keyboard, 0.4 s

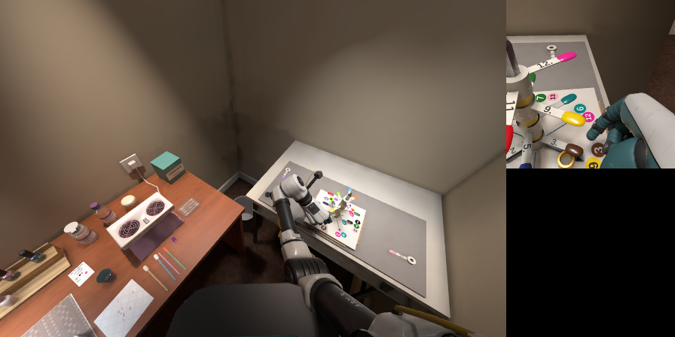R 302 665 364, 47 85 24, 46 0 -89, 24, tips 15 20 124, 15 74 126, 6 44 74, -10 40 66, -22 39 60. Base. Camera 1516, 0 72 70, 100 0 0

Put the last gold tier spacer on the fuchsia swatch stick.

> d4 f7 w3
